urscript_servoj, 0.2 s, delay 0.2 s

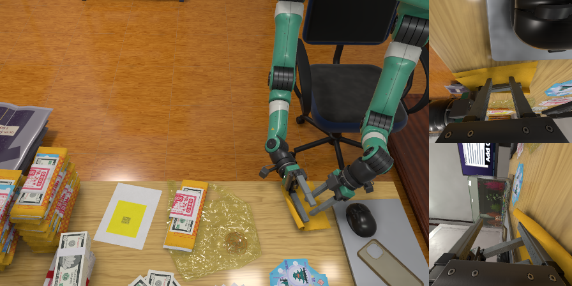R joints -28 38 33 -52 29 -42, 532 187 58, 64 77 0, 0 0 -100, 80. L joints 12 29 89 -151 98 130, 483 184 16, 38 -41 -83, 74 68 0, 38. Torso joints 137. Base. Camera 1151 256 998, -54 -35 -76, -56 82 2
servoj([-0.4870, 0.6668, 0.5760, -0.9068, 0.5016, -0.7319]) # right
rq_move(1) # right
servoj([0.2124, 0.5073, 1.5578, -2.6290, 1.7139, 2.2677]) # left
rq_move(135) # left
set_torso([0.137])
set_base([0.000, 0.000, 0.0000])

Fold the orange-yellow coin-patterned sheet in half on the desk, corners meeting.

servoj([-0.5251, 0.5187, 0.9369, -1.2628, 0.3034, -0.3276]) # right
rq_move(0) # right
servoj([0.2095, 0.4699, 1.6057, -2.6340, 1.7259, 2.2779]) # left
